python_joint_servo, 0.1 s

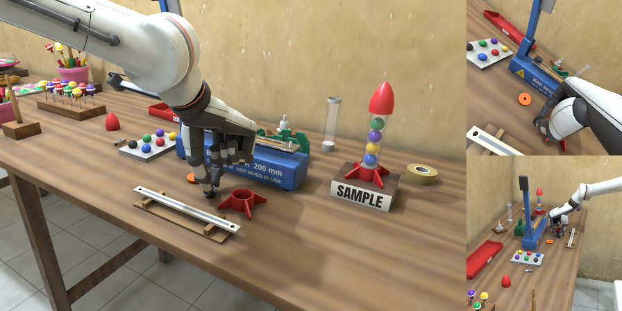R joints 44 3 111 23 49 -75, 519 -294 32, 0 0 -100, 100 -5 0, 0, tips 21 50 176, 24 77 177, 9 63 95, -14 60 85, -31 58 77. Torso joints 262. Base. Camera 59 -600 344, 79 45 -42, 49 -87 0
arm.servo_j([0.760, 0.049, 1.940, 0.400, 0.854, -1.317])
arm.gripper.move(0.000)
arm.move_thumb(0.021, 0.050, 0.176)
arm.move_index(0.024, 0.077, 0.177)
arm.move_middle(0.009, 0.063, 0.095)
arm.move_ring(-0.014, 0.060, 0.085)
arm.move_little(-0.031, 0.058, 0.077)
torso.move(0.262)
base.move(0.000, 0.000, 0.000)

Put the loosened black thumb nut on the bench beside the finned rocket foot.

arm.servo_j([0.760, 0.049, 1.940, 0.401, 0.853, -1.318])
arm.gripper.move(0.003)
arm.move_thumb(0.021, 0.046, 0.176)
arm.move_index(0.023, 0.081, 0.177)
arm.move_ring(-0.015, 0.060, 0.084)
arm.move_little(-0.030, 0.058, 0.077)
